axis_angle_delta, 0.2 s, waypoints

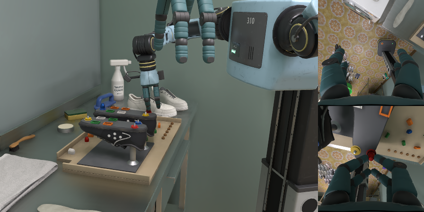R 323 -249 1081, -16 4 -99, -22 -98 0, 9, tips 18 -12 130, 19 14 131, -19 7 129, -19 -7 129. L 429 389 1362, 0 0 -100, 0 -100 0, 112, tips 19 66 131, 19 -66 131, -19 -66 131, -19 66 131. Base. Camera 574 853 1413, -23 -93 -28, -97 23 3

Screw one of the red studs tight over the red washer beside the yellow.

right position: 0.0 0.3 -0.2; rotation: 0.03 0.04 -1.00 8.7; gripper: 0.0; thumb: 0.0 0.5 -0.1; index: 0.0 -0.8 -0.3; middle: 0.0 -0.1 -0.1; ring: 0.0 0.2 -0.1
left position: 0.1 0.0 0.0
base: 0.0 0.0 0.0
